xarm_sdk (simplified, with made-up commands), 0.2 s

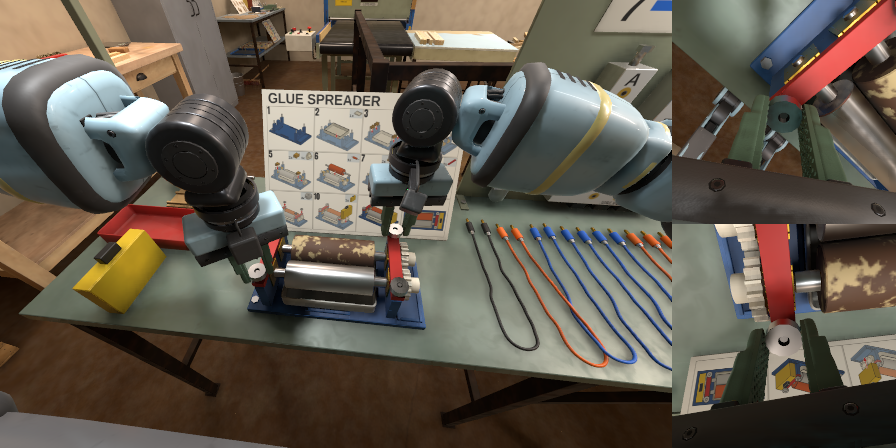R 514 -69 110, 1 0 -100, -12 99 0, 27. L 403 151 110, 0 0 -100, 55 -83 0, 25. Base. Head 6 46. Camera 206 8 428, 69 7 -72, 10 -100 0
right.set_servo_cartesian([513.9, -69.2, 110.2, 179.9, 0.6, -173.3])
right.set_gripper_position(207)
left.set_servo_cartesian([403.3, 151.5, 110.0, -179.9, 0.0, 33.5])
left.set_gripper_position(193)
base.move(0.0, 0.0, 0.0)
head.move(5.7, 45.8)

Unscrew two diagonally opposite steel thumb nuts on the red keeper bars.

right.set_servo_cartesian([513.9, -69.2, 110.1, 180.9, 0.4, -145.8])
right.set_gripper_position(1)
left.set_servo_cartesian([403.3, 151.3, 109.9, -179.9, 0.0, 61.0])
left.set_gripper_position(0)
